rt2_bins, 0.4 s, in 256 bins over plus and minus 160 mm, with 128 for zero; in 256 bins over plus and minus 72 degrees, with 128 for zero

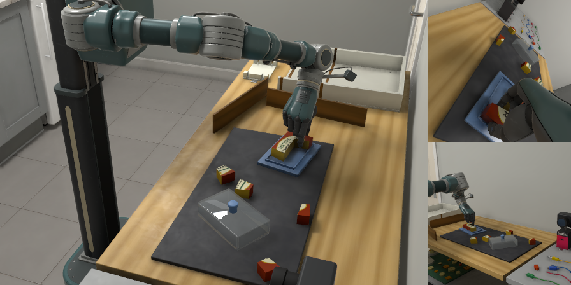R 588 -3 43, -1 0 -100, -9 -100 0, 16, tips 16 24 124, 15 64 126, 7 45 62, -10 43 56, -22 42 51. Base. Camera 756 -1197 758, -28 80 -52, 94 33 0

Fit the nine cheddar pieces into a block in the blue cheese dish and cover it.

0 128 128 127 128 128 128 253 128 128 128 128 128 128 128 128 128 128 128 128 128 128 128 128 128 128
